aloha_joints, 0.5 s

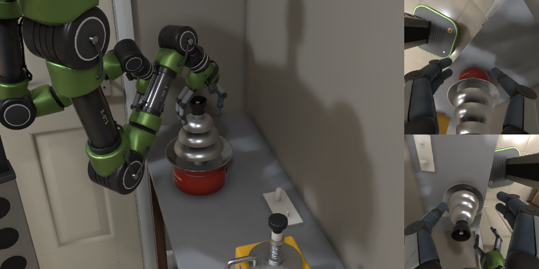R joints -27 6 129 -19 -103 -158, 447 -71 318, -6 0 -100, -99 9 6, 90, tips 0 -54 145, 12 53 147, -12 53 147. L joints -11 -14 126 -18 -78 -151, 415 190 192, -3 -2 -100, 94 34 -3, 71, tips 0 45 145, 12 -43 147, -12 -43 147. Torso joints 754. Camera -176 -1160 1101, 41 72 -56, 86 -51 -2
[-0.186, -0.244, 2.202, -0.322, -1.370, -2.633, 0.56, 0.000, 0.045, 0.145, 0.012, -0.043, 0.147, -0.012, -0.043, 0.147, -0.464, 0.111, 2.254, -0.328, -1.793, -2.756, 0.71, 0.000, -0.054, 0.145, 0.012, 0.053, 0.147, -0.012, 0.053, 0.147, 0.754]

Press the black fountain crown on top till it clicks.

done
